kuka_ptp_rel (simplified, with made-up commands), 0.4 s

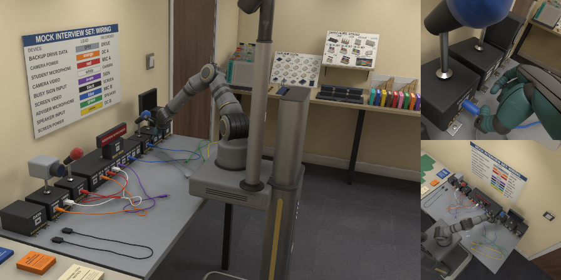R joints 48 47 31 101 72 -36 -26, 549 -250 77, 44 6 -90, 13 -99 -1, 13, tips 14 21 90, 14 57 91, 5 36 63. Torso joints 578. Base. Camera -338 1420 806, 31 -88 -36, -94 -35 4

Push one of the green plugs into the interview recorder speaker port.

PTP_REL {A1 17.64, A2 -4.51, A3 6.02, A4 5.82, A5 -25.43, A6 22.97, A7 -0.29}
GRIP(13.1)
